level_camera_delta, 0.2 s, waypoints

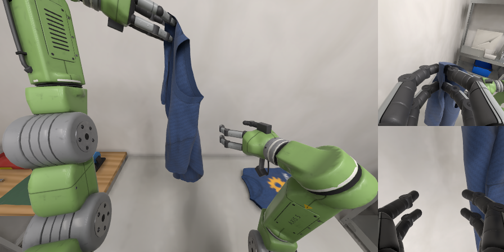R 154 251 371, -28 28 92, -96 1 -29, 73, tips 19 -45 147, 18 44 147, -18 44 146, -18 -44 146. L -55 -27 435, 84 37 39, 42 0 -91, 0, tips 19 6 148, 18 -9 148, -18 -8 148, -18 8 148. Base. Head 0 32. Camera 812, 0 53 85, 100 0 0

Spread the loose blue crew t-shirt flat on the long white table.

R461501483497486499484t500506500i500493499m500493499r500508499 L454501496500499501500t500464475i500547463m500547462r500453463 B499500500 E500501
